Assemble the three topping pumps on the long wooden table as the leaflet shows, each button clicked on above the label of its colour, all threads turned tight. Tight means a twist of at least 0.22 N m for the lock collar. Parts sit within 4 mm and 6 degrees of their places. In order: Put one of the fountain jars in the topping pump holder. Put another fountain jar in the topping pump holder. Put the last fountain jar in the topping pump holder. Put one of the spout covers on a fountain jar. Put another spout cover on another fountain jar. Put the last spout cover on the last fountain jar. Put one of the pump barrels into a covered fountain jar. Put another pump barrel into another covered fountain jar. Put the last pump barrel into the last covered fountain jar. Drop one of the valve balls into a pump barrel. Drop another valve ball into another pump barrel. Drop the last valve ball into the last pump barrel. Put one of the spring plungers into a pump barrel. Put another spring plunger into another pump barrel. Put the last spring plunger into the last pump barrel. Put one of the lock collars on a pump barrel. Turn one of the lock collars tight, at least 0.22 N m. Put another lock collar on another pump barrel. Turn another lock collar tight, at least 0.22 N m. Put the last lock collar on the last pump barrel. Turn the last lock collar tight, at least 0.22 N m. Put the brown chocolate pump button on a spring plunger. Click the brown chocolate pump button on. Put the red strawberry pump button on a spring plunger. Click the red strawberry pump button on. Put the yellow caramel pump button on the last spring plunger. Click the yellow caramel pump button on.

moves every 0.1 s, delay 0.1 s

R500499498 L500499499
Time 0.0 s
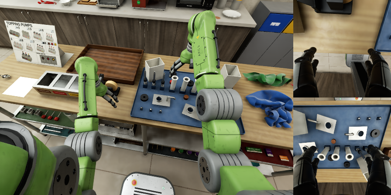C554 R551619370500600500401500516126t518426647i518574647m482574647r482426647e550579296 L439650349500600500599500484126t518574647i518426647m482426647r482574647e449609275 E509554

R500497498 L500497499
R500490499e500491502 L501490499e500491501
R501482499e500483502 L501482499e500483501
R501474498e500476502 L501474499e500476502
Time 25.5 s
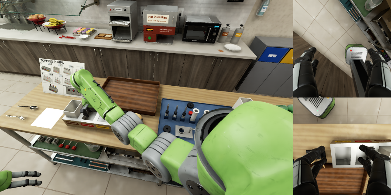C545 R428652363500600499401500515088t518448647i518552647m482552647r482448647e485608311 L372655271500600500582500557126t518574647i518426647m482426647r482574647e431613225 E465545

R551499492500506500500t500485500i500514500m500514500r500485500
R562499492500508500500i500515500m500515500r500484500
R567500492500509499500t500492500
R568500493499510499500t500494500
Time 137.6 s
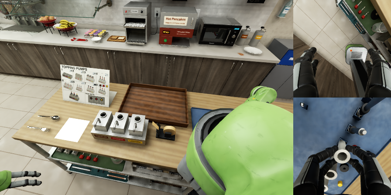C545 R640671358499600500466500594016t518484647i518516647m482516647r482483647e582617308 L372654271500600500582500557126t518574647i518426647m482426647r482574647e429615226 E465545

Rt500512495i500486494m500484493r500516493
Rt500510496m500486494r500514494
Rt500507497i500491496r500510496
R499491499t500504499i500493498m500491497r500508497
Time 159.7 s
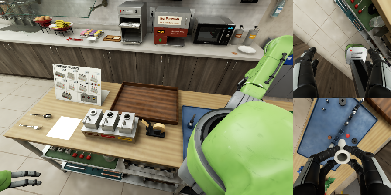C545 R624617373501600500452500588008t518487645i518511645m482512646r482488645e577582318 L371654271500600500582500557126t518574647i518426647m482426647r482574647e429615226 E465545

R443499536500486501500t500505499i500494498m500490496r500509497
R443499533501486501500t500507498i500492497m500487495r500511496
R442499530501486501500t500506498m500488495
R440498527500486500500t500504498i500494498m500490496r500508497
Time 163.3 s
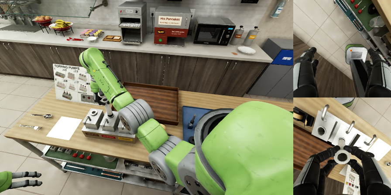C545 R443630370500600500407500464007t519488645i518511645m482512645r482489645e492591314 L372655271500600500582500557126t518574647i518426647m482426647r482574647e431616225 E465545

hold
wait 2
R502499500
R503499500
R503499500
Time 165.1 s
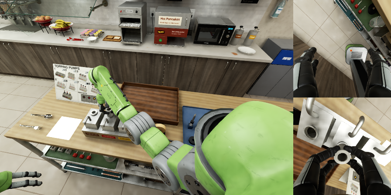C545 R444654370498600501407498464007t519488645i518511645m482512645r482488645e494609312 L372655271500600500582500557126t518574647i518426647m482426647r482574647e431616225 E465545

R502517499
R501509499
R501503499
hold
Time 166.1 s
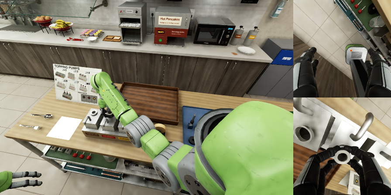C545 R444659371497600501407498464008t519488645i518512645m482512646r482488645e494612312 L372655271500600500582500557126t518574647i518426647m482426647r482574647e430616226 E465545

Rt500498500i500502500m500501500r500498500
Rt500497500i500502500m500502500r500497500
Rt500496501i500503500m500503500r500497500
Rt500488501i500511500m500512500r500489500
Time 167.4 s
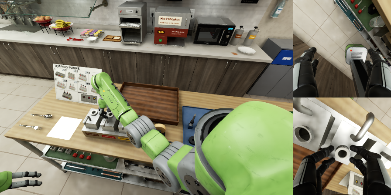C545 R444659370497600501407498464039t519473646i518527647m482527647r482473647e495612311 L372655271500600500582500557126t518574647i518426647m482426647r482574647e431616225 E465545

R525479509500505499500
R543485515499509499500
R557494519499511499500
R562498522499513499500
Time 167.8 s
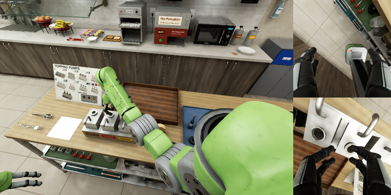C545 R457653375498600501404498472038t519473646i518527647m482527647r482473647e502611313 L372655271500600500582500557126t518574647i518426647m482426647r482574647e431616225 E465545

R563499523499513498500
R562499522499513498500
R562499522499513499500
R561500521500514499500
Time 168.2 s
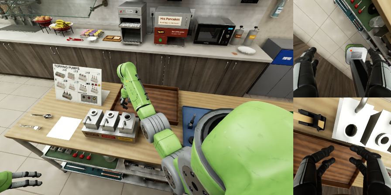C545 R481652384499600500400499490038t519473646i518527647m482527647r482473647e513611316 L372655271500600500582500557126t518574647i518426647m482426647r482574647e430616225 E465545

R561500521500514499500
R561500521500513499500
R561499521500513499500
R561499521501513499500e525493516
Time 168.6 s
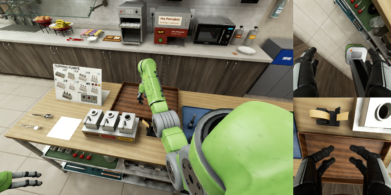C545 R506653393499600499400500509038t519473646i518527647m482527647r482473647e523610321 L372655271500600500582500557126t518574647i518426647m482426647r482574647e430616225 E465545

R559499521501512500500e525491516
R557499520501512500500
R549498516500510499500
R537498512500508499500
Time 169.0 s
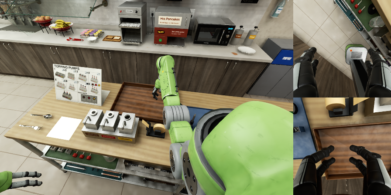C545 R530653402499600499404499527038t519473646i518527647m482527647r482473647e533607328 L372655271500600500582500557126t518574647i518426647m482426647r482574647e430616225 E465545

R524498508501505499500
R515499504501503500500
R507498501
R503499499
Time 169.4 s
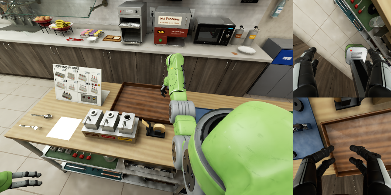C545 R540653405499600499406500533038t519473646i518527647m482527647r482473647e537605330 L372655271500600500582500557126t518574647i518426647m482426647r482574647e430616225 E465545

hold
hold
hold
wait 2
R498498498
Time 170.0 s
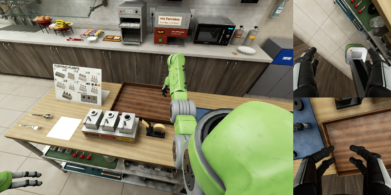C545 R540653405499600500405500533038t519473646i518527647m482527647r482473647e537605330 L372655271500600500582500557126t518574647i518426647m482426647r482574647e430616225 E465545

R498498497
hold
hold
hold
B497498500
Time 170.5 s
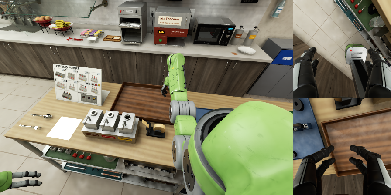C545 R540652405500600500405500533038t519473646i518527647m482527647r482473647e537605330 L372655271500600500582500557126t518574647i518426647m482426647r482574647e430616225 E465545

B487491500
B474482500
R504499497 B463474500
B459472500
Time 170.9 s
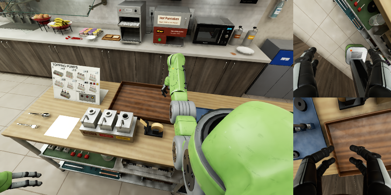C545 R541652404500600499405501533038t519473646i518527647m482527647r482473647e541605328 L374656270500600500582500557126t518574647i518426647m482426647r482574647e434616223 E465545

B461473500
B470479500
R494500502500500499500 B485489500
hold
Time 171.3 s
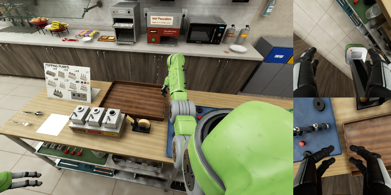C545 R537653406498600500406499533038t519473646i518527647m482527647r482473647e531606332 L370654272499600500582501557126t518574647i518426647m482426647r482574647e424616227 E465545

hold
hold
R502499498
hold
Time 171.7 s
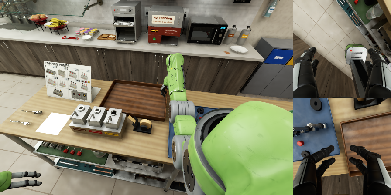C545 R540653405501600499406501533038t519473646i518527647m482527647r482473647e539605329 L373656270501600500582500557126t518574647i518426647m482426647r482574647e433616224 E465545

hold
hold
hold
hold
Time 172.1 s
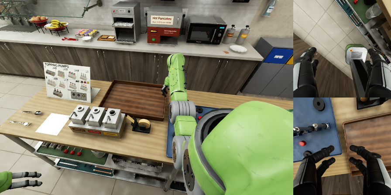C545 R539653406500600500406500533038t519473646i518527647m482527647r482473647e535606330 L371655271499600500582501557126t518574647i518426647m482426647r482574647e428616226 E465545

hold
R513499493500503500500t500498500i500502500m500502500r500498500 L499500498
R531498486500506500500
R548498479500509500500m500502500
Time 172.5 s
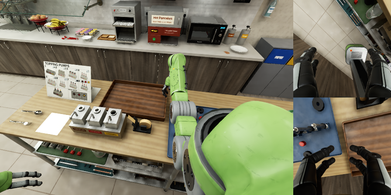C545 R545653403500600499407500536041t519472646i518528647m482528647r482472647e540606327 L373656270500600500582500557126t518574647i518426647m482426647r482574647e431616224 E465545

R556498476501512500500
R559500474500513500500
R559500474500513499500
R559499475499513499500
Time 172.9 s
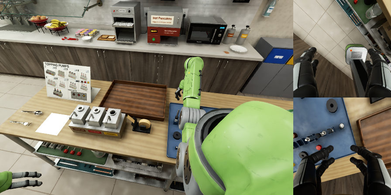C545 R568653394500600501415500552042t519471646i518529647m482529647r482471647e548610321 L372655271500600500582500557126t518574647i518426647m482426647r482574647e429616225 E465545

R559499475499514500500
R560499474500514500500
R561499473500513499500
R561499473500513499500
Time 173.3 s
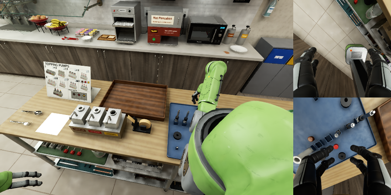C545 R593653383500600500426500567042t519471646i518529647m482529647r482471647e560610316 L372655271500600500582500557126t518574647i518426647m482426647r482574647e430616225 E465545

R561499474500513499500
R560499474500513499500
R558499474499513500500
R555500475500512500500
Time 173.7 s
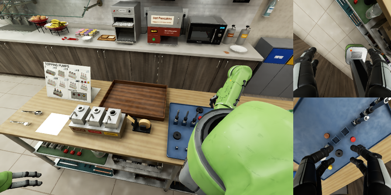C545 R617653373500600500440500580042t519471646i518529647m482529647r482471647e571608314 L372655271500600500582500557126t518574647i518426647m482426647r482574647e430616225 E465545

R550501478500511499500
R536505483500508499500
R523508489500505499500
R509509494
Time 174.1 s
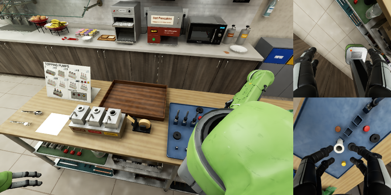C545 R633655367499600499450500587042t519471646i518529647m482529647r482471647e580606313 L372655271500600500582500557126t518574647i518426647m482426647r482574647e429616225 E465545

R502506498
hold
R499500499
hold
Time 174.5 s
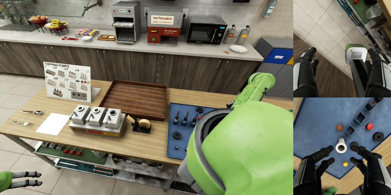C545 R634657366500600499450501587042t519471646i518529647m482529647r482471647e581607312 L372655271500600500582500557126t518574647i518426647m482426647r482574647e430616225 E465545

hold
hold
hold
hold
R501509498
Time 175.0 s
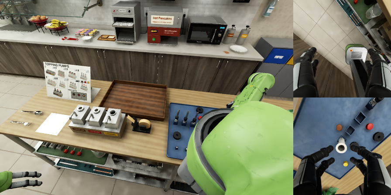C545 R634657366500600499450501587042t519471646i518529647m482529647r482471647e580607312 L372655271500600500582500557126t518574647i518426647m482426647r482574647e429616225 E465545

R503520497501500500500e502514498
R503528497
R502527498
R500520499
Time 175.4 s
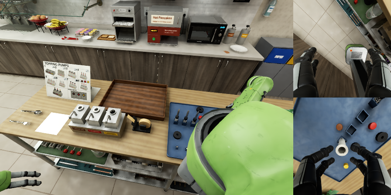C545 R635664366500600500450500587042t519471646i518529647m482529647r482471647e581610312 L372653271500600500582500557126t518574647i518426647m482426647r482574647e429615226 E465545

R499514498
R499508498
R499505498
hold
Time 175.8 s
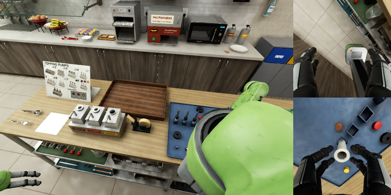C545 R635670366500600500450500587042t519471646i518529647m482529647r482471647e580613311 L372654271500600500582500557126t518574647i518426647m482426647r482574647e429615225 E465545

hold
hold
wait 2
Rt500505500i500494500m500494500r500506500
Rt500511500i500488500m500489500r500511500
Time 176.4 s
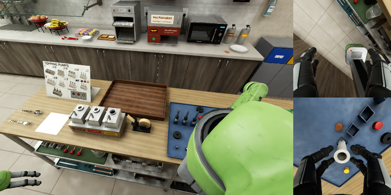C545 R635670366500600500450500587042t519471646i518529647m482529647r482471647e580613311 L372654271500600500582500557126t518574647i518426647m482426647r482574647e429615225 E465545

Rt500512500i500488500m500488500r500512500
Rt500505500i500495500m500495500r500505500
Rt500504499i500493498m500492498r500507498
Rt500502500i500497500m500498500r500502500
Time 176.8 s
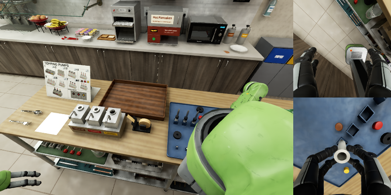C545 R635670366500600500450500587020t519482646i518518647m482518647r482482647e580613311 L372654271500600500582500557126t518574647i518426647m482426647r482574647e429615225 E465545

Rt500502499i500496499m500496499r500503499
Rt500506498i500490497m500491497r500510497
Rt500511495i500483492m500483492r500517493
Rt500512496i500484493m500483493r500517493
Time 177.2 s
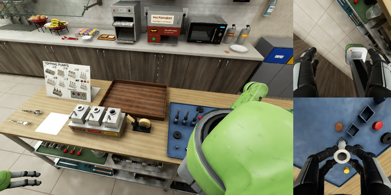C545 R635670366500600500450500587011t519486645i518512645m482513645r482486645e580613311 L372654271500600500582500557126t518574647i518426647m482426647r482574647e429615225 E465545

Rm500486494r500514494
Rt499507497i500489495
R500491499
R500477499
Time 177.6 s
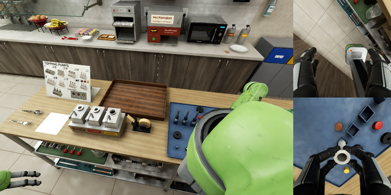C545 R635670366500600500450500587005t519489644i518510644m482511644r482488644e580612311 L372654271500600500582500557126t518574647i518426647m482426647r482574647e429615225 E465545

R500460498
R499446498
R500436498
R500431499
